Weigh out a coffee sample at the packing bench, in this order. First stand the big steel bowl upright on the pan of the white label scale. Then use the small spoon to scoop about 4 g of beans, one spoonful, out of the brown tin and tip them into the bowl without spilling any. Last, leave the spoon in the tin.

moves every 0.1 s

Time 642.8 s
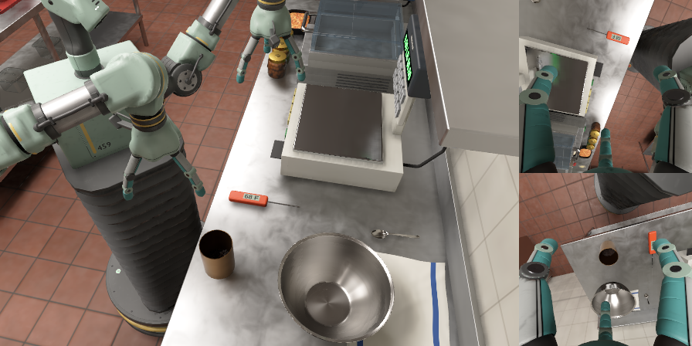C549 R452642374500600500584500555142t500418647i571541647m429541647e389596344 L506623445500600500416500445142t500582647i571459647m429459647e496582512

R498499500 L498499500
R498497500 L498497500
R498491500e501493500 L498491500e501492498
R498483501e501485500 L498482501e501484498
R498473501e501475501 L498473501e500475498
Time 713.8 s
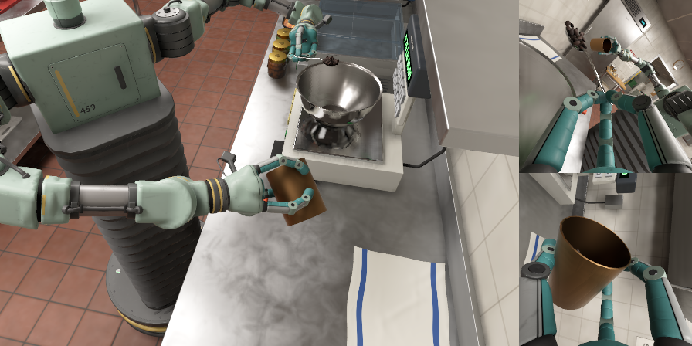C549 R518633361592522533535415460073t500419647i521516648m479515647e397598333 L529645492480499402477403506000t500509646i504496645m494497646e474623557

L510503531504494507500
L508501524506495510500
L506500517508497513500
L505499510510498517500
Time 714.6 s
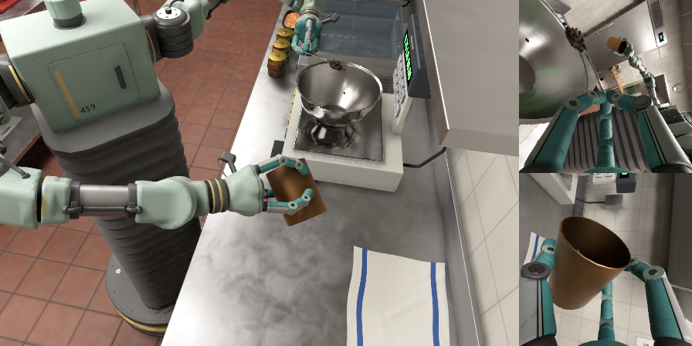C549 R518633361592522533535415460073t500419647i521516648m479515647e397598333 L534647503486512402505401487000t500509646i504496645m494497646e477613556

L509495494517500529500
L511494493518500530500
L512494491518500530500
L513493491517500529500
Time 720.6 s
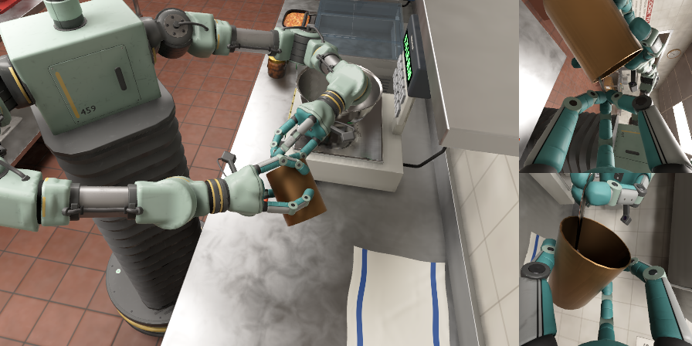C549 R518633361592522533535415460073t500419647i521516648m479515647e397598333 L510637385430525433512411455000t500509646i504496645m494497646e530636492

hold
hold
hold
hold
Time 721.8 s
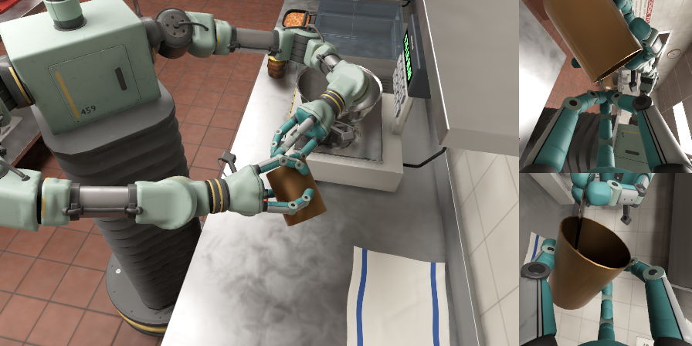C549 R518633361592522533535415460073t500419647i521516648m479515647e397598333 L510637385430525433512411455000t500509646i504496645m494497646e530636492

hold
hold
hold
hold
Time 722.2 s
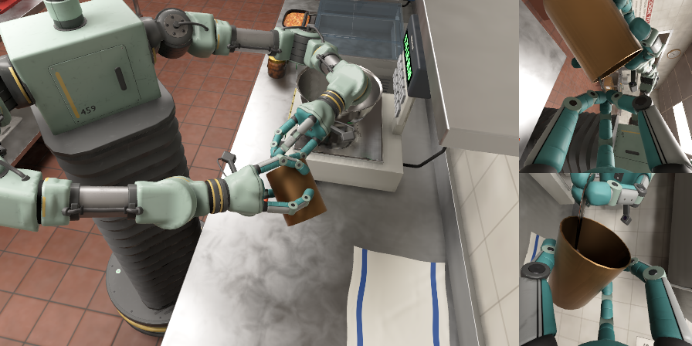C549 R518633361592522533535415460073t500419647i521516648m479515647e397598333 L510637385430525433512411455000t500509646i504496645m494497646e530636492

hold
hold
hold
hold
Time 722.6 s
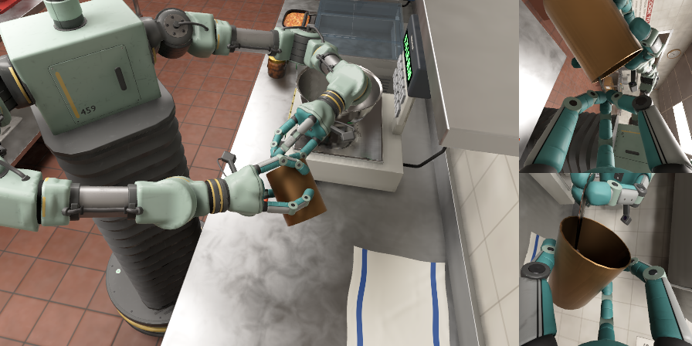C549 R518633361592522533535415460073t500419647i521516648m479515647e397598333 L510637385430525433512411455000t500509646i504496645m494497646e530636492

hold
hold
hold
hold
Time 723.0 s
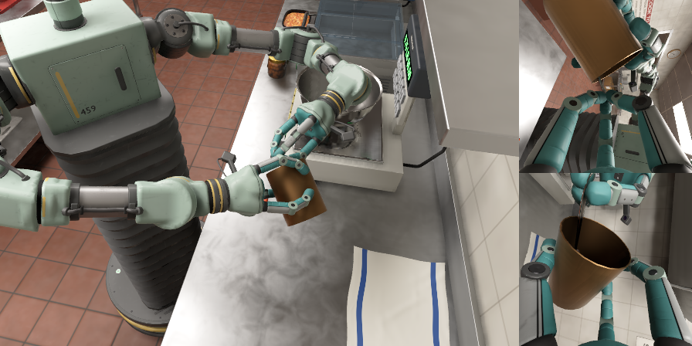C549 R518633361592522533535415460073t500419647i521516648m479515647e397598333 L510637385430525433512411455000t500509646i504496645m494497646e530636492

hold
hold
hold
hold
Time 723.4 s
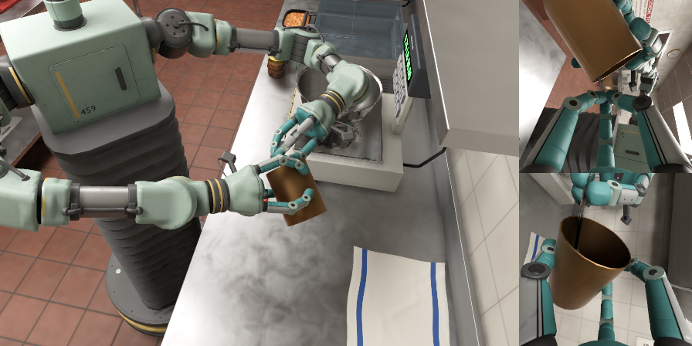C549 R518633361592522533535415460073t500419647i521516648m479515647e397598333 L510637385430525433512411455000t500509646i504496645m494497646e530636492

hold
hold
hold
hold
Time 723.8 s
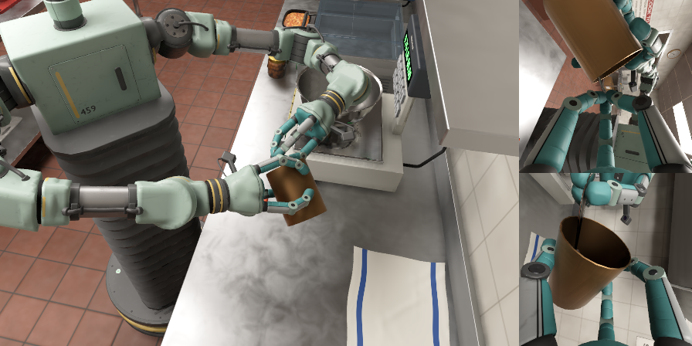C549 R518633361592522533535415460073t500419647i521516648m479515647e397598333 L510637385430525433512411455000t500509646i504496645m494497646e530636492

hold
hold
hold
hold
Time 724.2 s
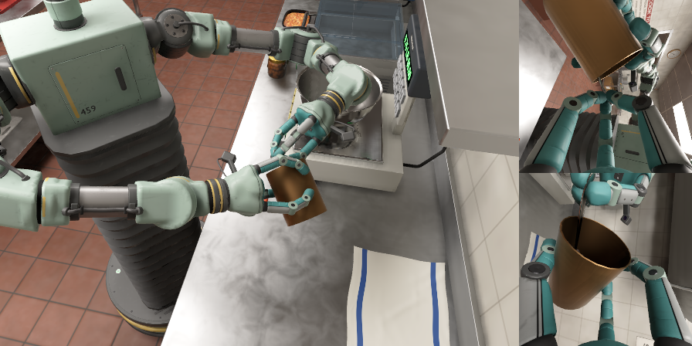C549 R518633361592522533535415460073t500419647i521516648m479515647e397598333 L510637385430525433512411455000t500509646i504496645m494497646e530636492

hold
hold
hold
hold
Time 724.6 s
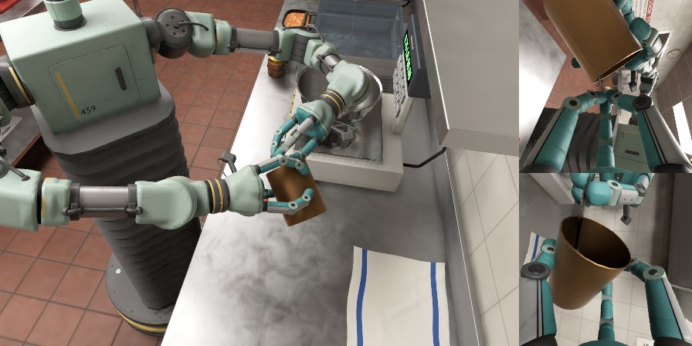C549 R518633361592522533535415460073t500419647i521516648m479515647e397598333 L510637385430525433512411455000t500509646i504496645m494497646e530636492

hold
hold
hold
hold
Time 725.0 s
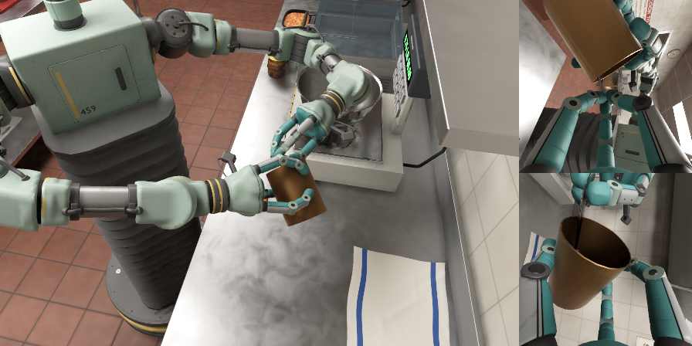C549 R518633361592522533535415460073t500419647i521516648m479515647e397598333 L510637385430525433512411455000t500509646i504496645m494497646e530636492

hold
hold
hold
hold
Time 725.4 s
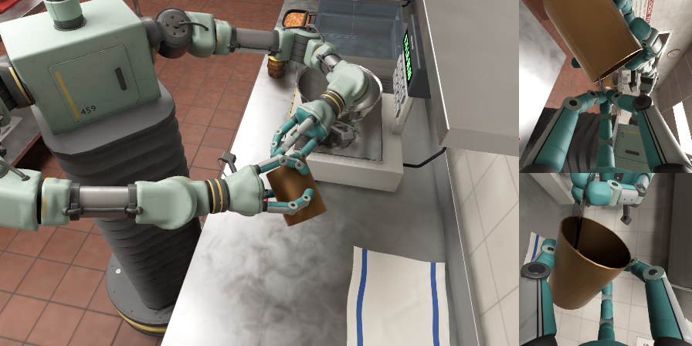C549 R518633361592522533535415460073t500419647i521516648m479515647e397598333 L510637385430525433512411455000t500509646i504496645m494497646e530636492

hold
hold
hold
hold
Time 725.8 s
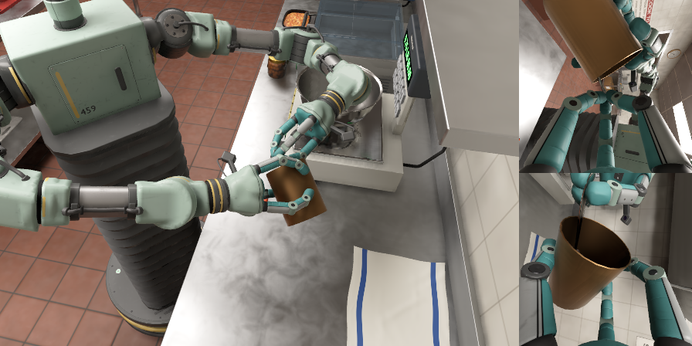C549 R518633361592522533535415460073t500419647i521516648m479515647e397598333 L510637385430525433512411455000t500509646i504496645m494497646e530636492

hold
hold
hold
hold
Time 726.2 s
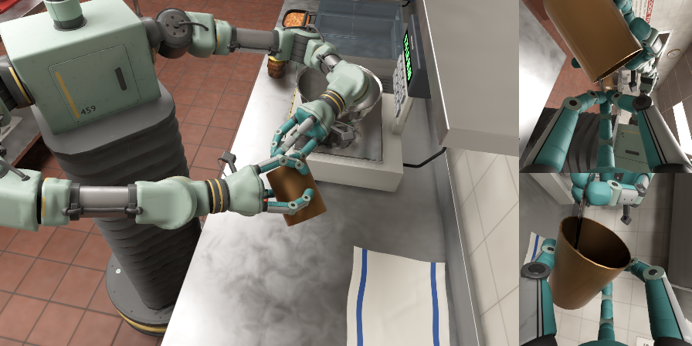C549 R518633361592522533535415460073t500419647i521516648m479515647e397598333 L510637385430525433512411455000t500509646i504496645m494497646e530636492

hold
hold
hold
hold
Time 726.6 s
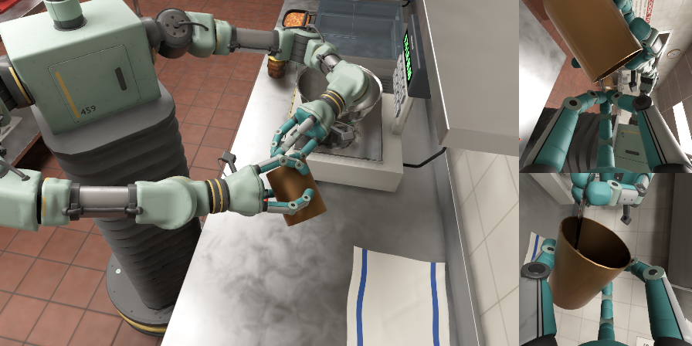C549 R518633361592522533535415460073t500419647i521516648m479515647e397598333 L510637385430525433512411455000t500509646i504496645m494497646e530636492

hold
hold
hold
hold
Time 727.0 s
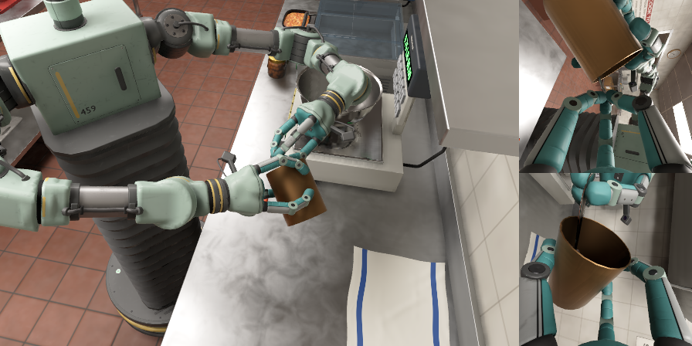C549 R518633361592522533535415460073t500419647i521516648m479515647e397598333 L510637385430525433512411455000t500509646i504496645m494497646e530636492

hold
hold
hold
hold
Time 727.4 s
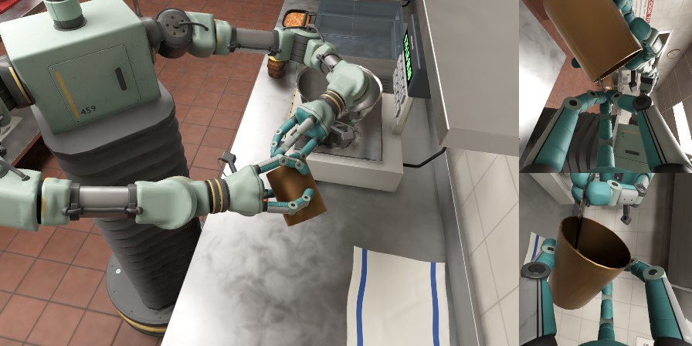C549 R518633361592522533535415460073t500419647i521516648m479515647e397598333 L510637385430525433512411455000t500509646i504496645m494497646e530636492

hold
hold
hold
hold
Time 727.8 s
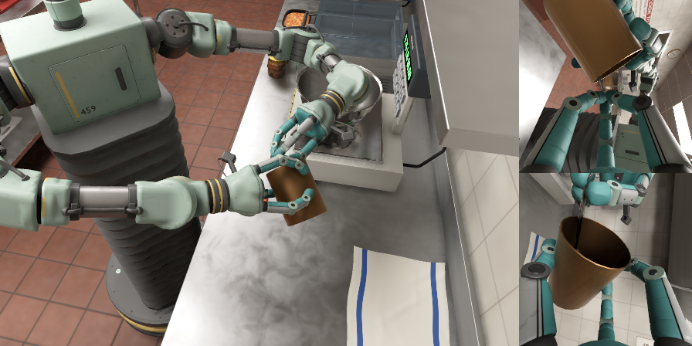C549 R518633361592522533535415460073t500419647i521516648m479515647e397598333 L510637385430525433512411455000t500509646i504496645m494497646e530636492

hold
hold
hold
hold
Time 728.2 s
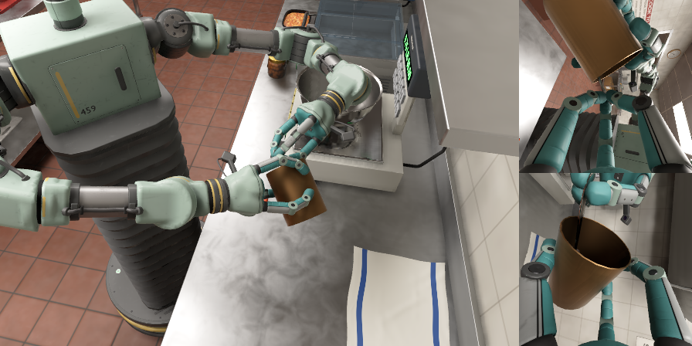C549 R518633361592522533535415460073t500419647i521516648m479515647e397598333 L510637385430525433512411455000t500509646i504496645m494497646e530636492

hold
hold
hold
hold
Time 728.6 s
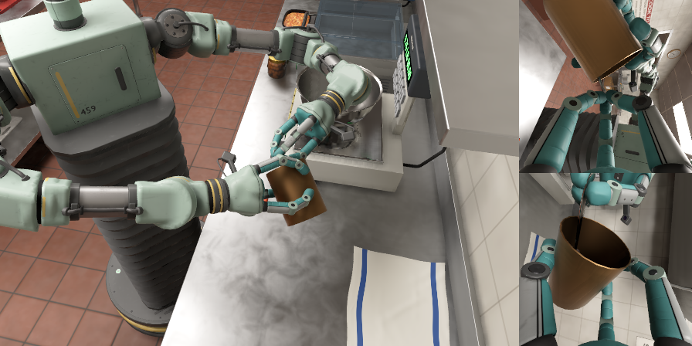C549 R518633361592522533535415460073t500419647i521516648m479515647e397598333 L510637385430525433512411455000t500509646i504496645m494497646e530636492

hold
hold
hold
hold
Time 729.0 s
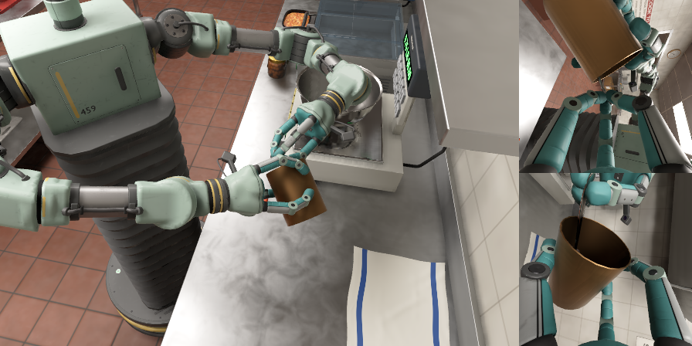C549 R518633361592522533535415460073t500419647i521516648m479515647e397598333 L510637385430525433512411455000t500509646i504496645m494497646e530636492

hold
hold
hold
hold
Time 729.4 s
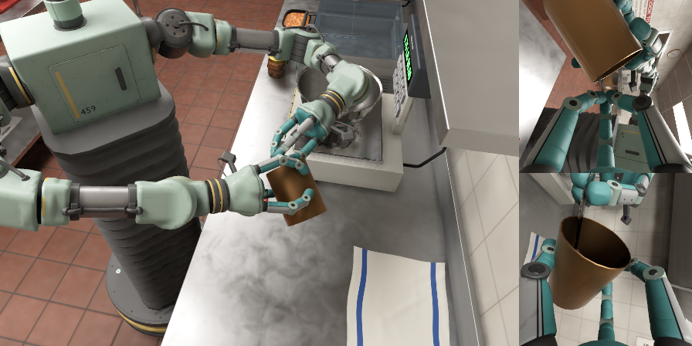C549 R518633361592522533535415460073t500419647i521516648m479515647e397598333 L510637385430525433512411455000t500509646i504496645m494497646e530636492

hold
hold
hold
hold
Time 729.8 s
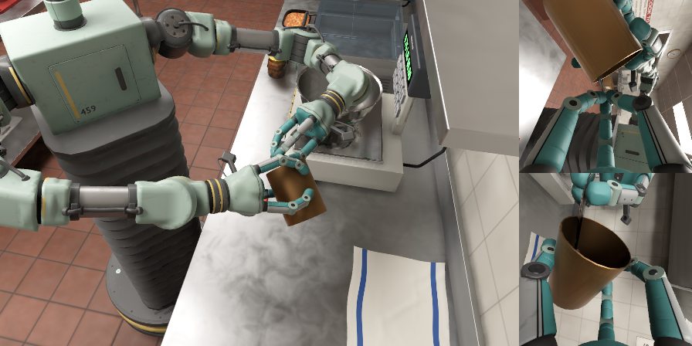C549 R518633361592522533535415460073t500419647i521516648m479515647e397598333 L510637385430525433512411455000t500509646i504496645m494497646e530636492

hold
hold
hold
hold
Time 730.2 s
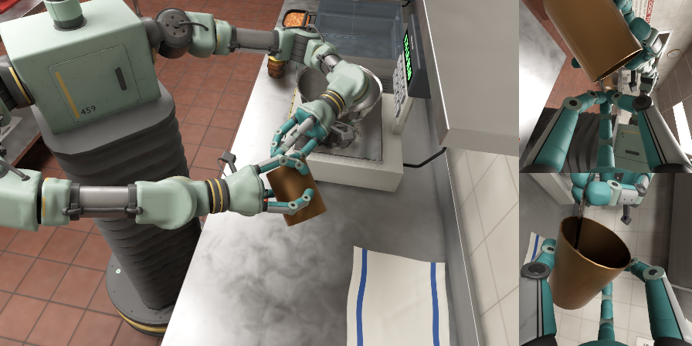C549 R518633361592522533535415460073t500419647i521516648m479515647e397598333 L510637385430525433512411455000t500509646i504496645m494497646e530636492

hold
hold
hold
hold
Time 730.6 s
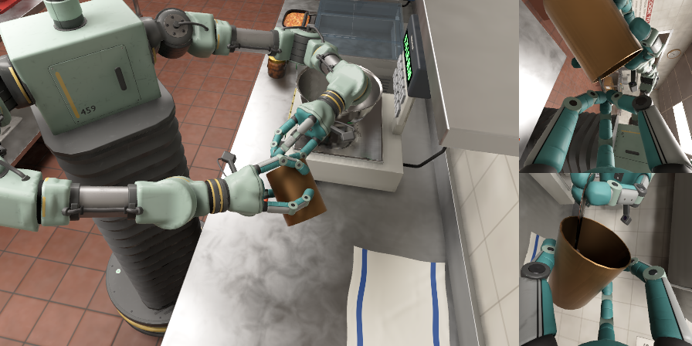C549 R518633361592522533535415460073t500419647i521516648m479515647e397598333 L510637385430525433512411455000t500509646i504496645m494497646e530636492

hold
hold
hold
hold
